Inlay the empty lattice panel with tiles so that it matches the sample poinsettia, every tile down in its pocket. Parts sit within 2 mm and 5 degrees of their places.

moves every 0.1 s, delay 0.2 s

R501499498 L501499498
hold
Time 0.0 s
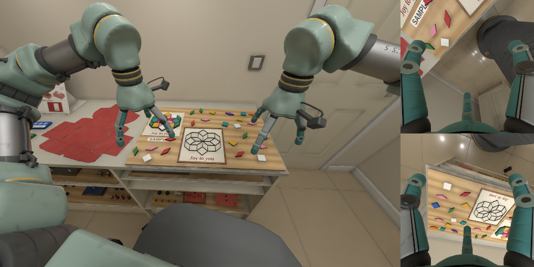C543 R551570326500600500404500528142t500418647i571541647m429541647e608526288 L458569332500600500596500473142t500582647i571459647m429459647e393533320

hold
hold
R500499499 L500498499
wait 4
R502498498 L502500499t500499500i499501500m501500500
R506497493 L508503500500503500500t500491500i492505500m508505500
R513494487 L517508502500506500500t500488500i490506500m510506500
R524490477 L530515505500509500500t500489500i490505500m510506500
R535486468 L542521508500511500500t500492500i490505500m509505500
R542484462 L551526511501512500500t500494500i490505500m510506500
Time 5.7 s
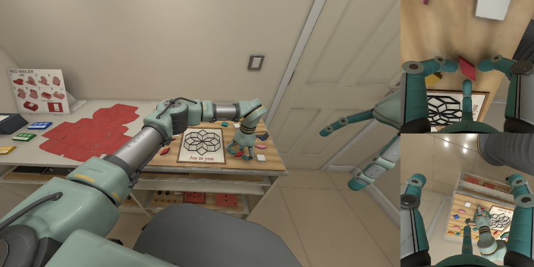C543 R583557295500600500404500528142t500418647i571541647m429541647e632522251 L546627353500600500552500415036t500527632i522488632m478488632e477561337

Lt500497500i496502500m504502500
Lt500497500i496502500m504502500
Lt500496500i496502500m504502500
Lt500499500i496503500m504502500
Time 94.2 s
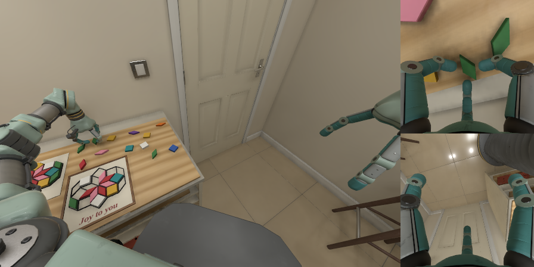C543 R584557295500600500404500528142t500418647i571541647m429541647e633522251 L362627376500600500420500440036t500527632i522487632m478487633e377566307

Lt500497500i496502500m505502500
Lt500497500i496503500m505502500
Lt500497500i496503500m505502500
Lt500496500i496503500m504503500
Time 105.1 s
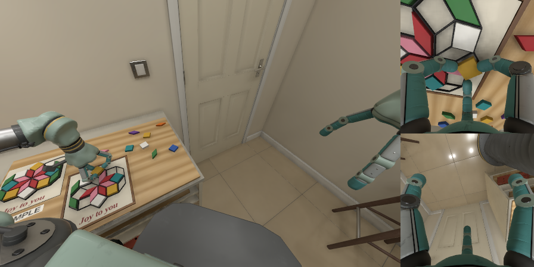C543 R584557296500600500404500528142t500418647i571541647m429541647e632522251 L393624328500600500404500528036t500527633i522486632m478488632e359545270

hold
hold
hold
hold
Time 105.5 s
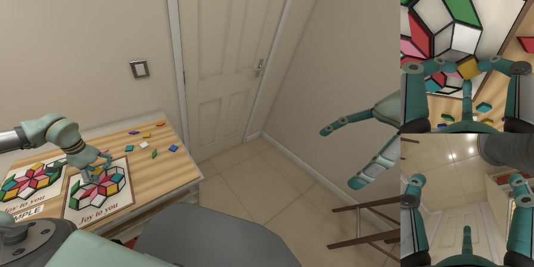C543 R584557296500600500404500528142t500418647i571541647m429541647e632522251 L393625328500600500404500528036t500527633i522486632m478487632e359545270

L500498499i499501500m501500500
L500497499t500501500i500499500m501500500
L500492499t500502500i501499500m499499500
L501487500t500503500i503498500m497499500
L505483506500496500500t500504500i504498500m495498500
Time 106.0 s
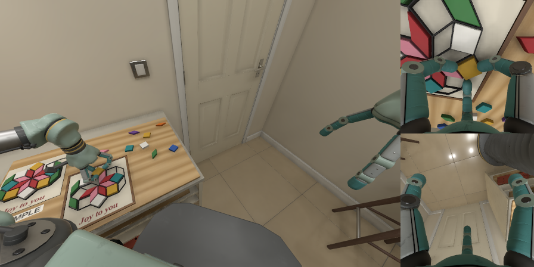C543 R584557296500600500404500528142t500418647i571541647m429541647e632522251 L393625328500600500404500528037t500527632i522486632m478487632e359545270

L510482515500491500500i504498500m496498500
L519486531500486500500i503499500
L526493544500483500500
L531502553500482500500
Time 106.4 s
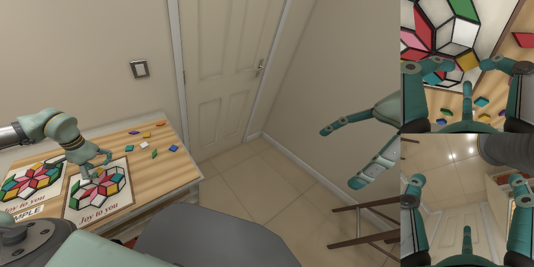C543 R584557296500600500404500528142t500418647i571541647m429541647e632522251 L395620332500600500403500522045t500531632i526484632m474485632e360548274

L532508556500481500500
L531512553500481500500e529537556
L528512547501482501500
L522510535501484501500
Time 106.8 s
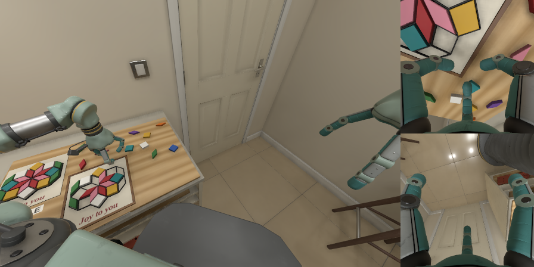C543 R584557296500600500404500528142t500418647i571541647m429541647e632522251 L405621350501600500400501501047t500531632i527484633m473485632e367562293

L515508524501487501500
L508504512501491500500
hold
L501499500
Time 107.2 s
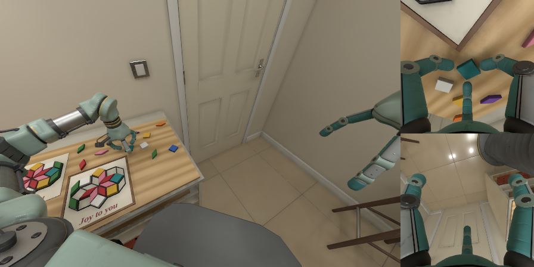C543 R583557295500600500404500528142t500418647i571541647m429541647e632522251 L412625362500600500402500482047t500531632i527484633m473485632e374568303

hold
hold
L500502499t500497500i497502500m503501500
L500506499t500496500i496503500m504502500
Li496503500m504502501
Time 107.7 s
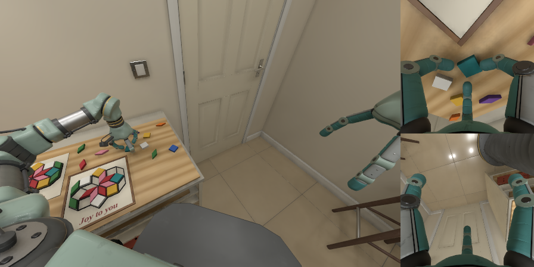C543 R583557295500600500404500528142t500418647i571541647m429541647e632522251 L412625363500600500402500480047t500531632i527484633m473485632e374568303

Lt500494500i496503500m504502501
L500499499i496502500m504502500
Lt500501500i496502500m500500499
Lt500499499i498501499m503502498
